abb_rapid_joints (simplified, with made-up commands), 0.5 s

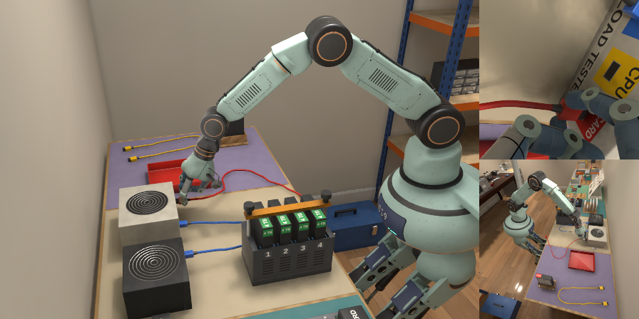R joints 11 39 85 8 26 -11, 629 -121 58, 36 -4 -93, 93 -9 36, 26, tips 0 29 103, 16 7 145, -16 8 145. Torso joints 239. Base. Camera 688 898 757, -18 -85 -49, -98 22 -2
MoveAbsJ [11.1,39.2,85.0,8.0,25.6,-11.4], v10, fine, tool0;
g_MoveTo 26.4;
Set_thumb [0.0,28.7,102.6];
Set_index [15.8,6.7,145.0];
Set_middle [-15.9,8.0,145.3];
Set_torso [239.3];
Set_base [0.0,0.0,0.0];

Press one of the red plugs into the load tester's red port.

MoveAbsJ [11.1,39.9,83.8,8.0,25.8,-11.4], v10, fine, tool0;
g_MoveTo 11.4;
Set_thumb [0.0,28.6,102.8];
Set_index [10.0,6.0,143.0];
Set_middle [-9.7,6.6,143.1];
Set_base [0.1,0.0,0.0];
